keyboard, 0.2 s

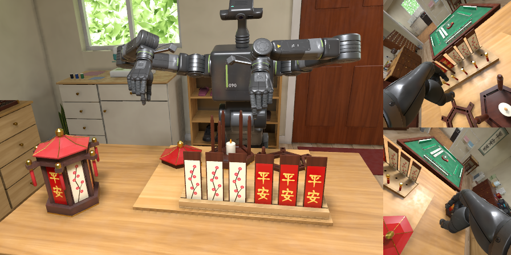R -179 300 1053, -1 100 -6, -20 -6 -98, 19, tips 15 23 124, 15 71 126, 7 43 74, -10 40 66, -22 39 60. L 194 349 979, -1 100 -5, 20 5 98, 19, tips 15 -23 124, 15 -70 125, 7 -44 74, -10 -41 66, -22 -39 60. Base. Camera 589, -2 37 93, 100 6 0

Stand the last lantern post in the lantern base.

R> x1 L> a1 f4 s44 k1 x1
